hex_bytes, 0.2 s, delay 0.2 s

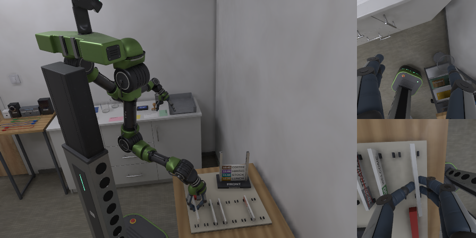R 26 997 908, -10 99 -12, -99 -11 -12, 3, tips 0 -10 145, 12 10 147, -12 10 146. L -158 898 1842, 5 100 5, 95 -3 -30, 126, tips 0 75 145, 12 -74 147, -12 -74 147. Base. Camera 1870, -3 47 88, 100 6 0

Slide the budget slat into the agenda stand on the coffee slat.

77964767395B89D5F7FFF8008008008008008008008008008037FD802800800800000800800800800800800800800800800800800
